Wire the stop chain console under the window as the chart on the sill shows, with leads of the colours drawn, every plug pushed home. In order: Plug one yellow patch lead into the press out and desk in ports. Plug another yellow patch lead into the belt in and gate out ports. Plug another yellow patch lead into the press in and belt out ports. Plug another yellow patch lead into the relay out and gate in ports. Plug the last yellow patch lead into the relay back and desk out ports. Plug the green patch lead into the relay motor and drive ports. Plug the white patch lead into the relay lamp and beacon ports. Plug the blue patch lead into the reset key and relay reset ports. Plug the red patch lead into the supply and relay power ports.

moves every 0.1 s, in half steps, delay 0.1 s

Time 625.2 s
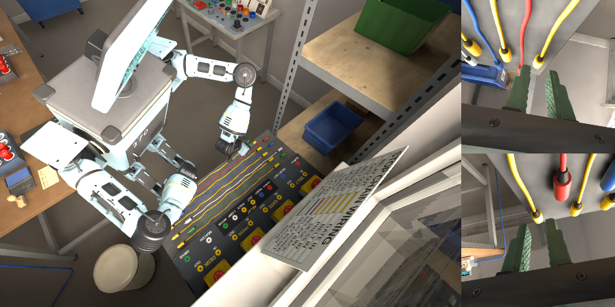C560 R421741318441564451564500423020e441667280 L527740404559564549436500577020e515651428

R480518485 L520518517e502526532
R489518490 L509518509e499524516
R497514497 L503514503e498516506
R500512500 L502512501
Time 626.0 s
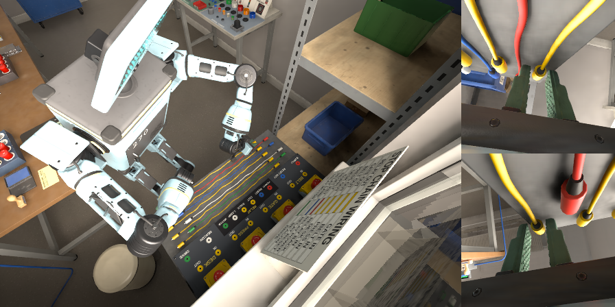C560 R417745315441564452563500422020e438670277 L531745408559564548437500578018e515658435

hold
hold
hold
hold
R509482499501504492500 L494478487494496504500
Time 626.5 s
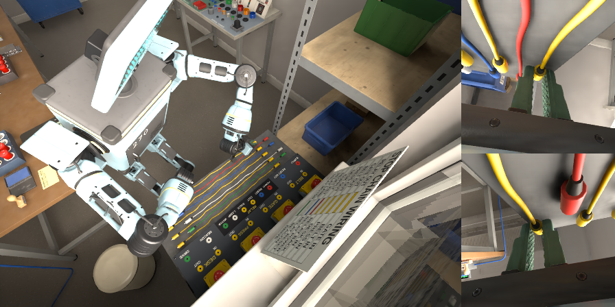C560 R417745315441564451563500423012e438670278 L531745407559564548437500578013e515658435

R518460497503508484500 L486454472487494508500
R524440497506512477500 L482430458480490510500
R528428497505514472500 L480418453475488513500
R533420496504516468500e475422462 L480410447472488514500
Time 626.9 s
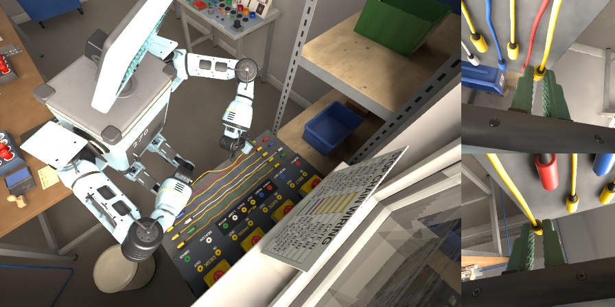C560 R420738315445571456559495419012e436663273 L529736402554571545434504575012e516652438

R535420495506516470500 L478410444472488514500
R539422492506516470500 L477416435472486516500
R540428486506516470500 L478426427473486516500e498464493
R547434478504516468500 L480438415474488515500e497472476
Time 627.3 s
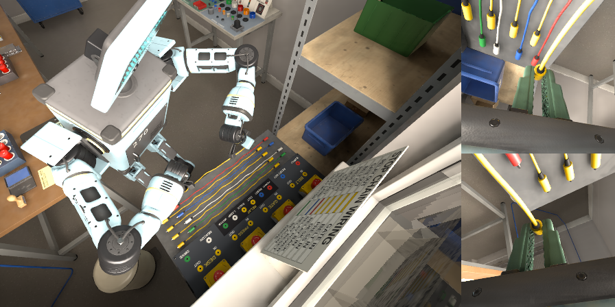C560 R428721314459584465547486413012e429647265 L524717390542585532426511566012e516642442

R556440470504516468500 L480448403472488514500e497482465
R563452462506516468500 L482466395470486515500e496496454
R568464455506516468500 L487480388470486515500
R572476448505516466500 L487488386470488515500
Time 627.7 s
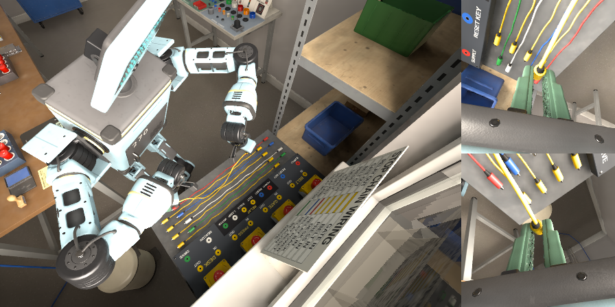C560 R439708308476593472532481407012e417636258 L519706370530594517419515556013e516638434

R573482444505516466500 L487492386470488515500
R572488442505516466500e451498482 L488494384470488515500
R570492443505516466500e453502482 L487494386470488515500
R572492442505516466500e462506487 L485492386470486515500
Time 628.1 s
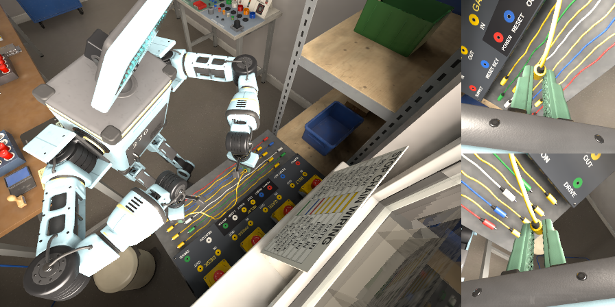C560 R455704296497598478515479403012e405635252 L517703345517598499412516545013e514643422

R572492442505516466500e466510489 L487494386470486513500
R571492444505516466500e470510490 L487494386470488513500
R571492444507516466500 L488494384468488515500
R571498444507516466500 L486494384468486515500e470522439
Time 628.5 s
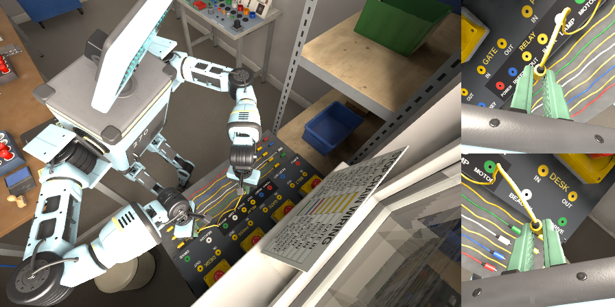C560 R470702284519596481498481402012e398637250 L514702321507597479406514532013e509647409

R569508445505516466500 L487498386470486513500e464520437
R562526453505516466500 L485504386470486513500e458526436
R549550466507516466500 L485520392470488513500e454538441
R528570484507516466500 L485550419470488513500e467554466
